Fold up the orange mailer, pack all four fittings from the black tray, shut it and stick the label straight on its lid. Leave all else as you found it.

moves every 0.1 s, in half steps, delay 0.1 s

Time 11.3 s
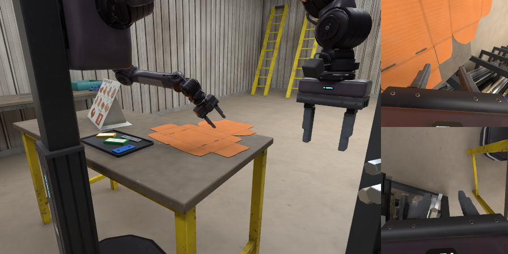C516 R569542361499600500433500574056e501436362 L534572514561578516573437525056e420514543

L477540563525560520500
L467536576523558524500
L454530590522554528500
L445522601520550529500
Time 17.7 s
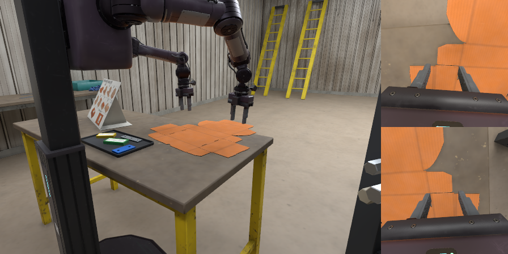C516 R556571515494600506568509427056e529467451 L492571584506600493568491427056e420481567

hold
R497498495
hold
R499498496
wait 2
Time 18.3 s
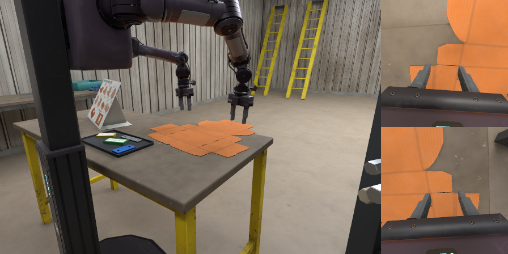C516 R556571515494600506568509427056e529466451 L492571584506600493568491427056e420481567

R496502497 L496502497
R496512497e497516510 L496514497e513510494
R496528497e497534510 L496530497e513526494
R498540498e495546509 L498540498e513538494
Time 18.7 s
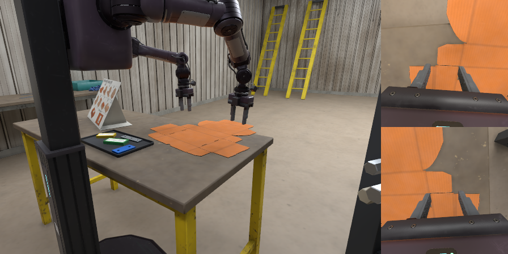C516 R556572515494600506568509427056e529468451 L492572584506600493568491427056e420482567

R498542498e495548509 L498540498e511542494
R498534498e497542508 L498532500e509540495
R498518498 L496516499
hold
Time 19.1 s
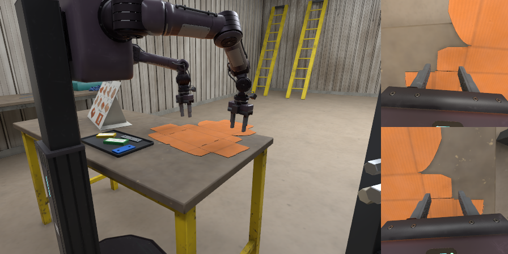C516 R556581515494600506568509427056e529476451 L492581584506600493568491427056e420491567

hold
hold
hold
R496502497 L499504496
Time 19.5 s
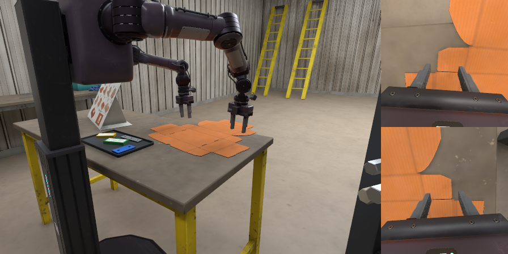C516 R556582515494600506568509427056e529477451 L492582584506600493568491427056e420491567

R492518499 L499520492
R490536501 L499536490
R488544500 L499544490
R490542501502500498500 L501542490
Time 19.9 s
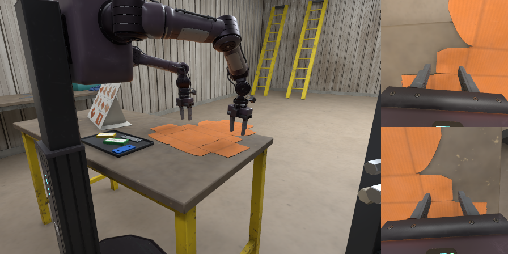C516 R555586515494600506568509427056e529480452 L492586583506600493568491427056e421493566

R492534499 L501534492
R494524499 L497524493
R496510499 L497510495
hold
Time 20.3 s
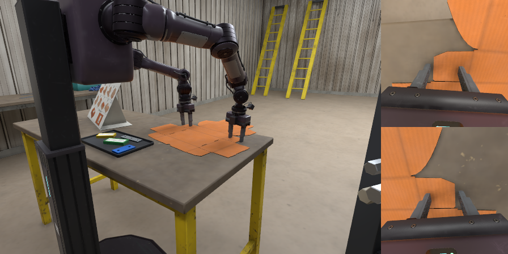C516 R554594516494600507568509427056e527484454 L493594582506600494568491427056e424497563

hold
R494504501 L499504494
R491502505 L501502492
R489502508 L506502489
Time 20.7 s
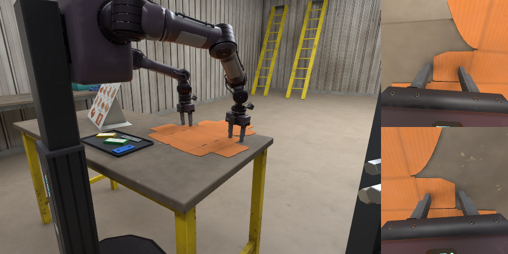C516 R554594516495600506568508427056e527485454 L493594582505600494568492427057e425497562

R486500510 L508500485
R487500508 L508500485
R491500505 L503500490
R492494503503500505500 L501494490497500495500
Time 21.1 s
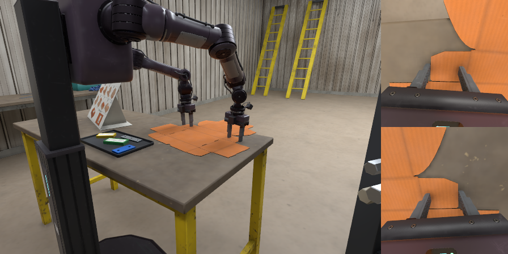C516 R553594517495600506568508427057e526485455 L494594581505600494568493427057e426497562

R492486503507500507500 L501486490493502493500
R491476505509500507500 L503476492491502491500
R489468504513500510500 L505466491490500488500
R487460508514500512500 L506460487486500488500
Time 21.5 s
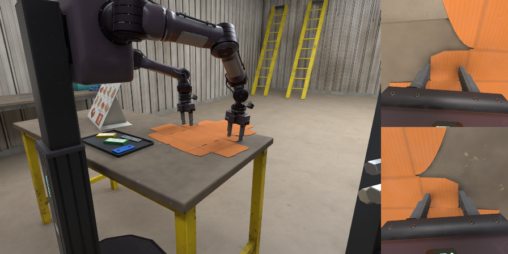C516 R553592517492599509567512427057e528484453 L494592581508599491567489427057e423496564

R484456510516500514500 L509456483484500486500
R482458515518498515500 L513456482484500484500
R484462516516498514500 L513460482484502486500
R493472503512500512500 L501474494487502490500
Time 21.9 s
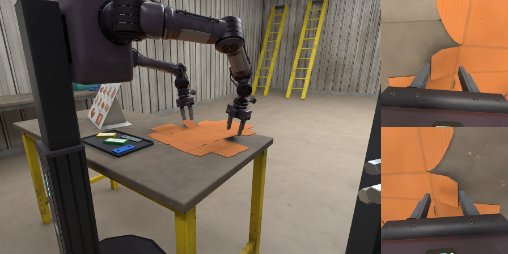C516 R552583518484597519566525429057e531480445 L495583579517597482566476429057e416495568

R508490487507500507500 L487492508491500493500
R518520476505500505500 L477518519495500495500
R515542478 L477540519497500495500
R506548487502500502500 L487548508
